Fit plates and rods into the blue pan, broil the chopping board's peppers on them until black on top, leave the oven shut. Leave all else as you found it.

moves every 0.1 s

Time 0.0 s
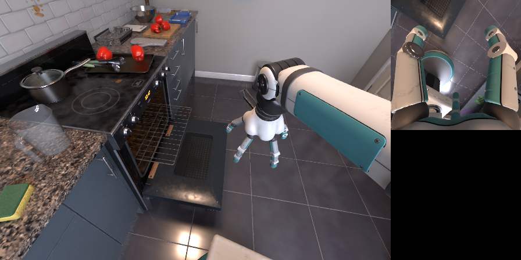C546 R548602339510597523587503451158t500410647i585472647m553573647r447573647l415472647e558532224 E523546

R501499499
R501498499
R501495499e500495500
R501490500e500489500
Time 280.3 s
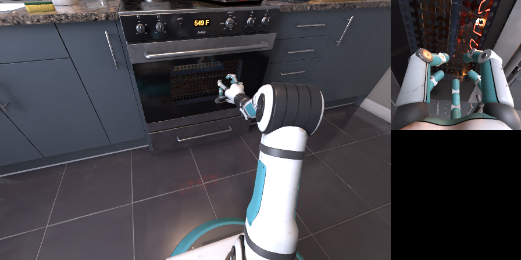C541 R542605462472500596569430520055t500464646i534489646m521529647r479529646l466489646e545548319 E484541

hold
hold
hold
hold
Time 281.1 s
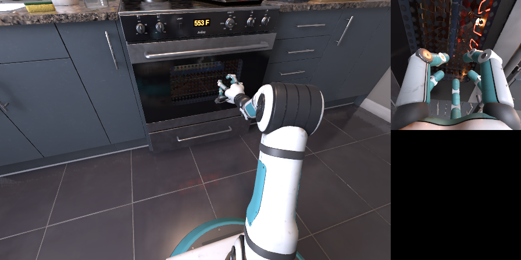C541 R542605462472500596569430520055t500464646i534489646m521529647r479529646l466489646e545548319 E484541

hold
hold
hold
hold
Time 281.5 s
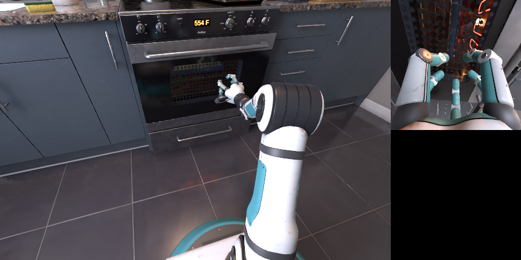C541 R542605462472500596569430520055t500464646i534489646m521529647r479529646l466489646e545548319 E484541

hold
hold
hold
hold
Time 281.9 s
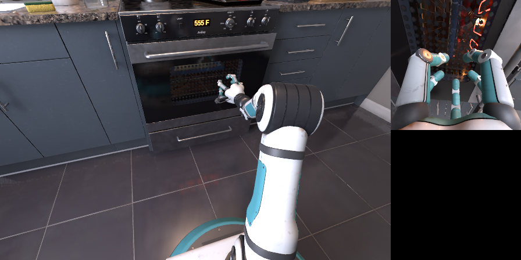C541 R542605462472500596569430520055t500464646i534489646m521529647r479529646l466489646e545548319 E484541

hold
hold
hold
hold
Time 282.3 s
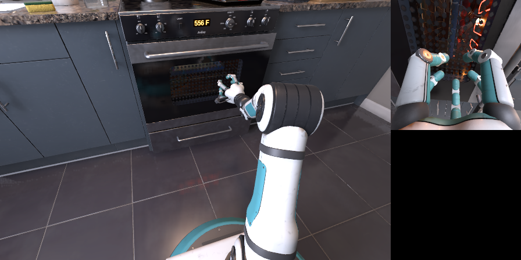C541 R542605462472500596569430520055t500464646i534489646m521529647r479529646l466489646e545548319 E484541

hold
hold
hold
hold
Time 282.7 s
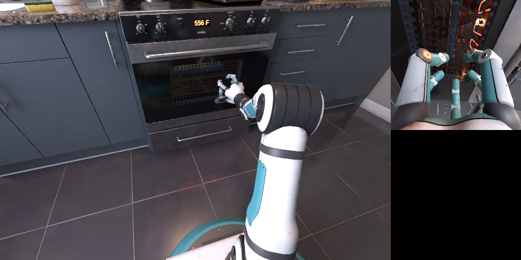C541 R542605462472500596569430520055t500464646i534489646m521529647r479529646l466489646e545548319 E484541

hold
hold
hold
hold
